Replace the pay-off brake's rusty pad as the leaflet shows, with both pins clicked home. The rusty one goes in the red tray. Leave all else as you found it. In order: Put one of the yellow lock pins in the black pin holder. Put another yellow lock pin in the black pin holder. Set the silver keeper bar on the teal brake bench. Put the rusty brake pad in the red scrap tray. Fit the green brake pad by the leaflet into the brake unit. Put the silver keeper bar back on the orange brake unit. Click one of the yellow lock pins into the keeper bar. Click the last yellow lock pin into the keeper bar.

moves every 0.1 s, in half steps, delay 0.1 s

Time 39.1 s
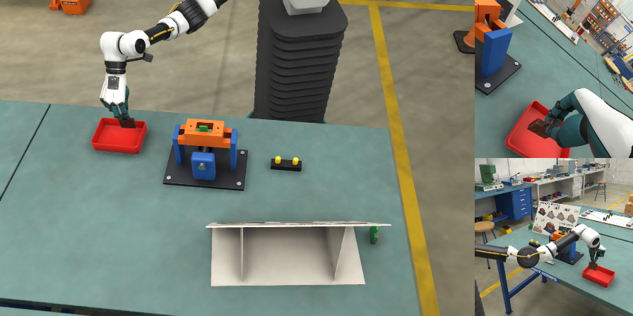C552 R413739483500600500491500400000t515539624i524554626m506555625r490542556l478541551e465703567

R503528506
R505540505
R505540505
R505532505
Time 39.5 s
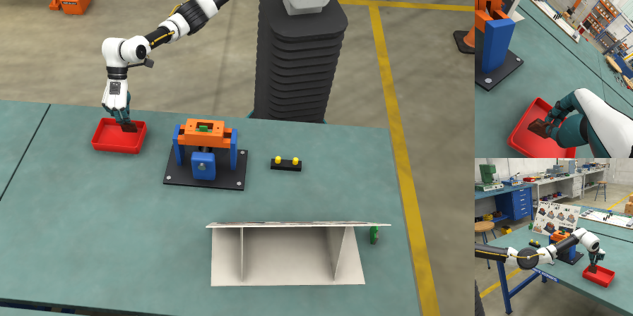C552 R413746483500600500491500400000t515539624i524554626m506555625r490542556l478541551e466705568

R505518505
R503508506
R503502506
hold
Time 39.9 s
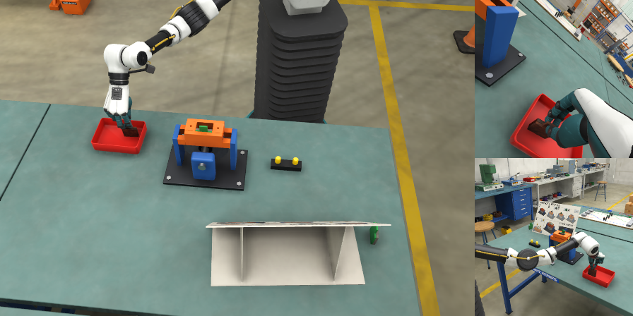C552 R413751483500600500491500400000t515539624i524554626m506555625r490542556l478541551e466707568

hold
Rt502516494i497491496m500492496
Rt501507498i499496499m500497499
R505492505t500499500i500501500m500501500
R505488505t500497500i501503500m499503500
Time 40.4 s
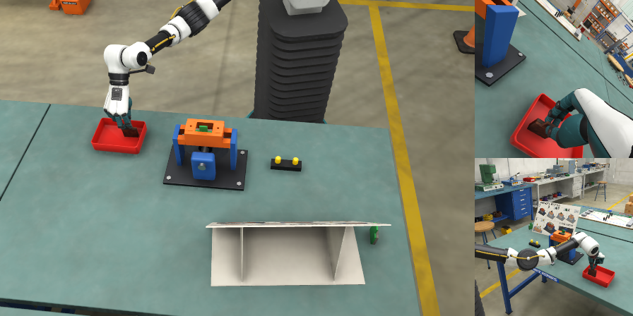C552 R413751483500600500491500400001t515539624i524554626m506555625r490542556l478541551e466707567

R503474506t500496500i500505500m500504500
R505458505t500489500i500512500m500511500r500500503l500499502
R511442502500496500500t500491500m500508500r500499504l501498505
R516428499500490502500i499506500r500497504l500499504
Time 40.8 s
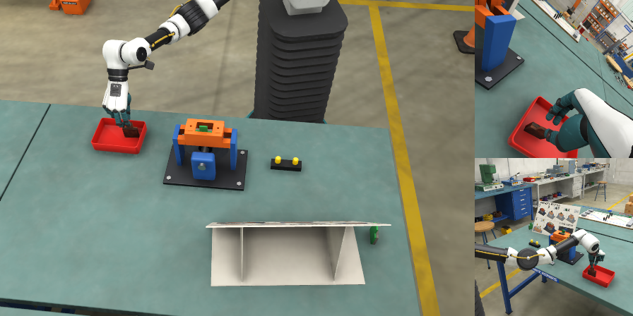C552 R414745482500600500492500400017t514531625i524563626m506563625r490542558l478541553e466706568

R525414493501480504500m500501500r500499505
R534406487501474504500r500500504l500500502
R540402486499470504500r500501503
R540406486499470506500r500500502
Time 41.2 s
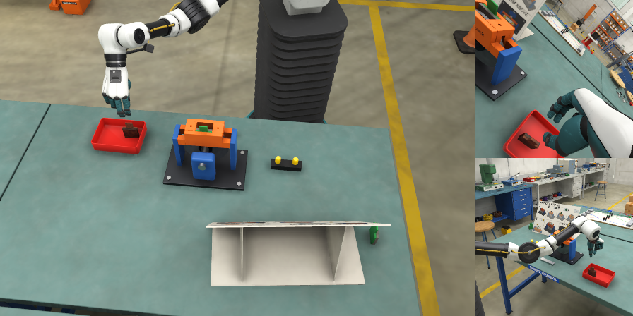C552 R418728480497600500507500400024t514527624i523566626m506566625r490541564l478540557e467699563

R535418489499474506500r500500502l500500502
R529432492501478504500
R520452498500486502500r500500501
R515468501500492500500l501500501
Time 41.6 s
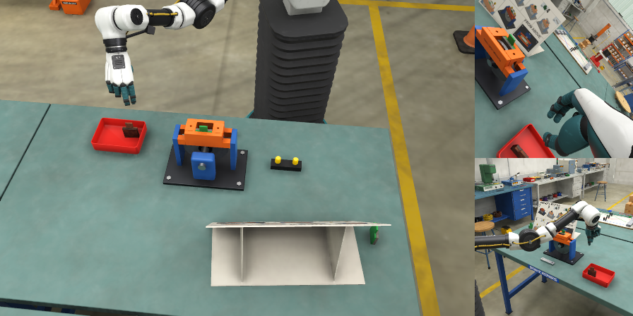C552 R424713477494600499524500403024t514527624i523566626m506566625r490541566l478540559e473688554

R509484504500496500500
R507490503l501499501
hold
hold
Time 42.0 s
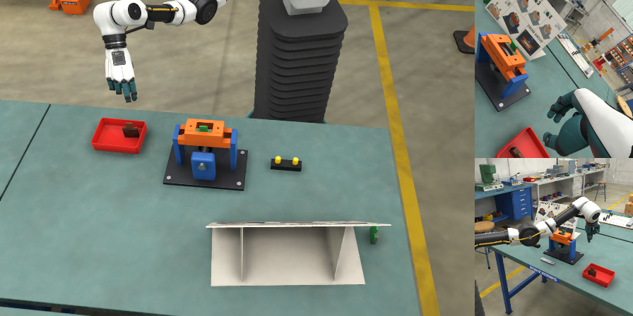C552 R425710476494600498527500404024t514527624i523566626m506566625r490540566l479539560e475683551

hold
R505496507
B500500501
B501499506
B504499516
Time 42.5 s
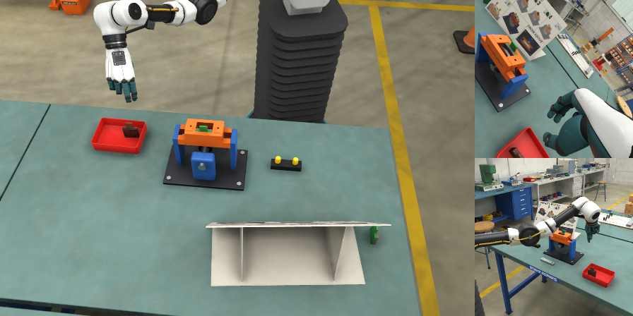C552 R425710476494600499527500404024t514527624i523566626m506566625r490540566l479539560e475683551

B509500528
B513500539
R510498498500500502500 B516499549
B518499559
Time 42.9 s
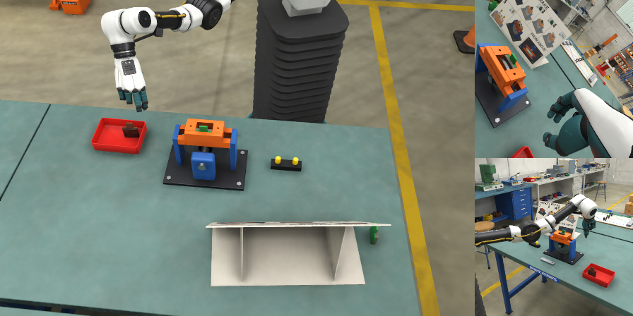C552 R437709463494600498534500406024t514527624i523566626m506566625r490540566l479539560e481683541

B520500566
B522500572
B524500577
B525500580
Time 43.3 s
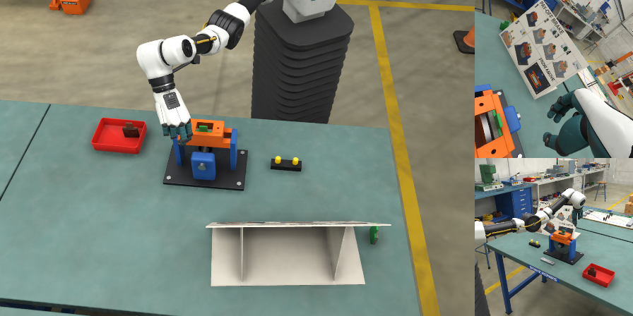C552 R472710431494600497551500414024t514527624i523566626m506566625r490540566l479539560e500684517

B525500580
B525500580
B523500576
B521500571
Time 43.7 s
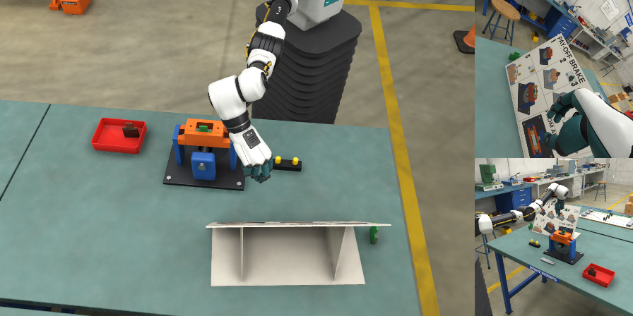C552 R524710402495600496570500429024t514527624i523566626m506566625r490540566l479539560e531684492

B520500565
B518500556
B515500548
B511499537
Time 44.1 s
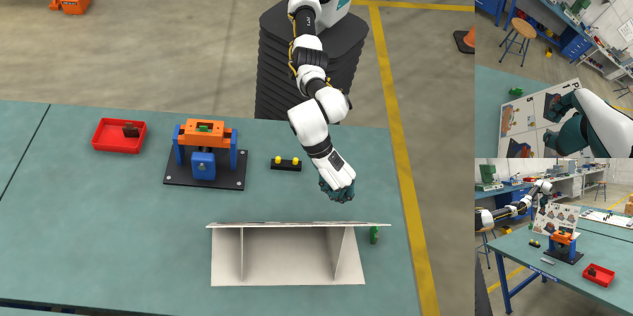C552 R569710388496600495582500443024t514527624i523566626m506566625r490540566l479539560e559684478

B508499526
B504500514
hold
R498496511
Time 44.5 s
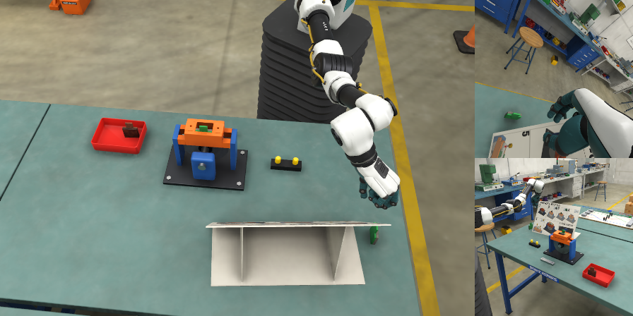C552 R590710385496600495587501450024t514527624i523566626m506566625r490540566l479539560e571684474

hold
hold
hold
hold
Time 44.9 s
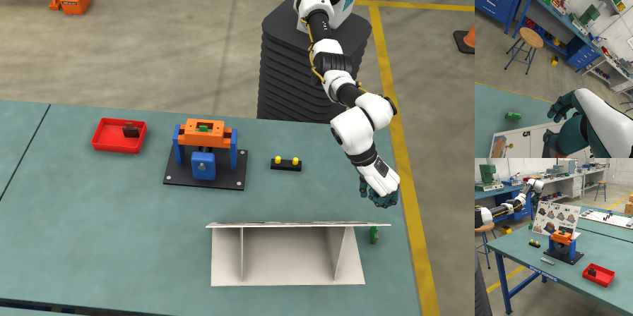C552 R589710386497600494587500450024t514527624i523566626m506566625r490540566l479539560e572684474

hold
hold
hold
hold
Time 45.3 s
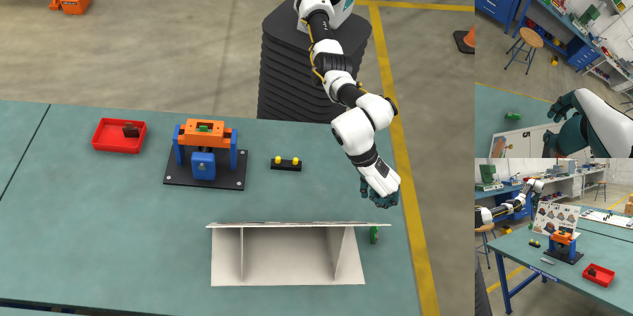C552 R589710385496600494587500450024t514527624i523566626m506566625r490540566l479539560e572684474

hold
B507500500
B518500500
B527500500
B531500500
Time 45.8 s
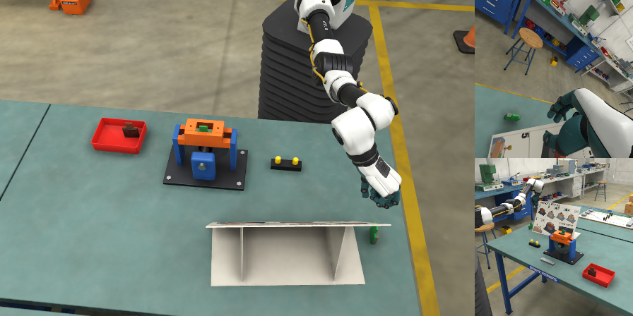C552 R591709385497600494587500450024t514527624i523566626m506566625r490540566l479539560e574684472

B529500501
B520500500
hold
hold
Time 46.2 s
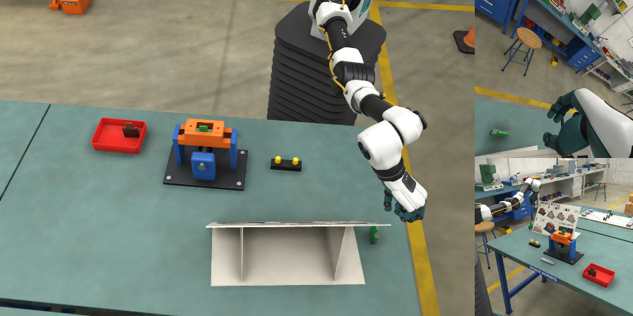C552 R603711376496600495587501451024t514527624i523566626m506566625r490540566l479539560e584684466

hold
hold
hold
hold
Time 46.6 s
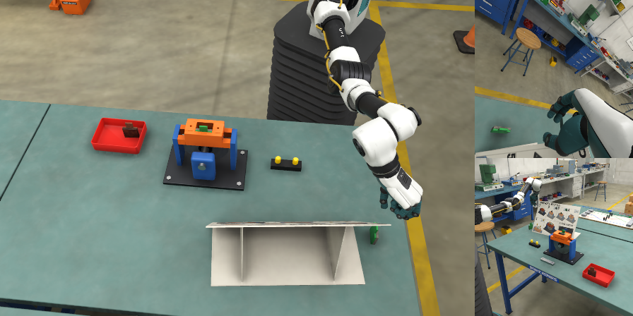C552 R600709378497600494587500450024t514527624i523566626m506566625r490540566l479539560e583684466

hold
hold
hold
R499518516498492500500
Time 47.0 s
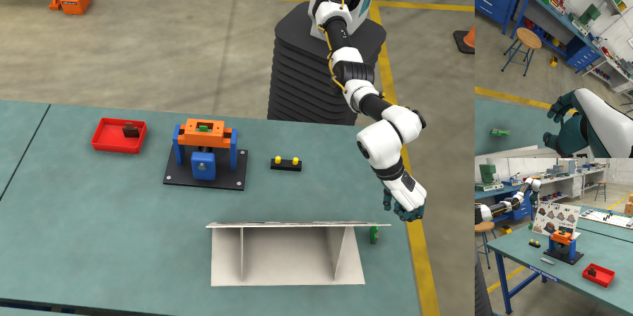C552 R602710377496600494587500450024t514527624i523566626m506566625r490540566l479539560e584684466

R505542524498484500500
R504566532496478501500
R505576538494472501500
R505586544494468501500
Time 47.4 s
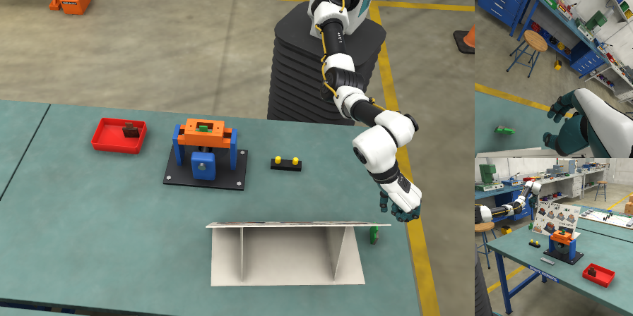C552 R602718380496600492591500459024t514527624i523566626m506566625r490540566l479539560e577694467

R505592546496466501500
R503586538496470499500
R504576530496478499500
R502552518498488498500
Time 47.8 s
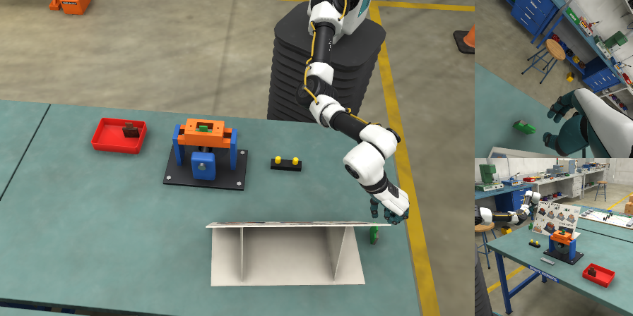C552 R604737388497599488598500481024t514527624i523566626m506566625r490540566l479539560e563705471

R500532510
R499516506500498500500
R501506504
R501500504
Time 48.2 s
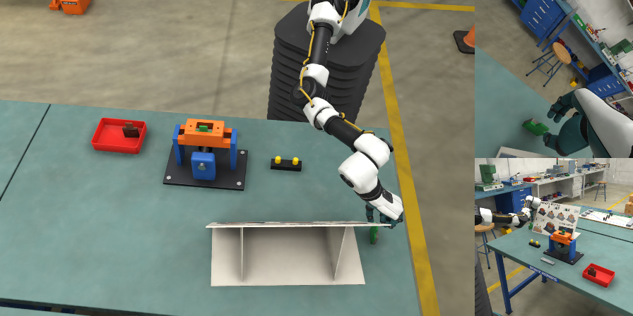C552 R604746389498599487599500487024t514527624i523566626m506566625r490540566l479539560e560708473

hold
hold
R499496504
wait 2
R500496502
hold
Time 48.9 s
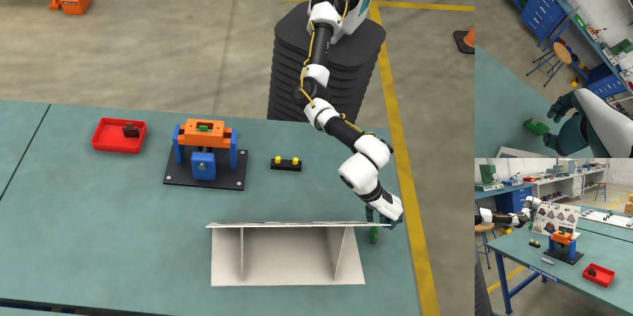C552 R604746389498599487599500487024t514527624i523566626m506566625r490540566l479539560e561708473

hold
hold
R501508504
R502520502
